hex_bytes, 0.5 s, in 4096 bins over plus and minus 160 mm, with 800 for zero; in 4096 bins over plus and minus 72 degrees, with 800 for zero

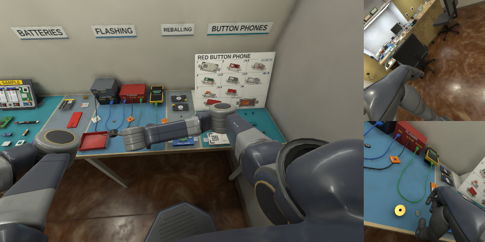R -140 562 327, 0 100 0, 16 0 99, 21, tips 17 22 106, 17 73 108, 6 43 74, -10 40 66, -21 39 59. L -465 340 -149, -2 100 1, 35 -1 94, 96, tips 15 12 123, 21 -106 124, 4 -106 125, -13 -107 122, -28 -104 102. Base. Head -19 52. Camera 591, 0 78 62, 100 0 0

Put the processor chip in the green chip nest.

80580897C7F47FF80DDE680782080080A7B97F3800800800800800800800800800800800800800800800000800800800800800800800800800800800800800800800800800800800800
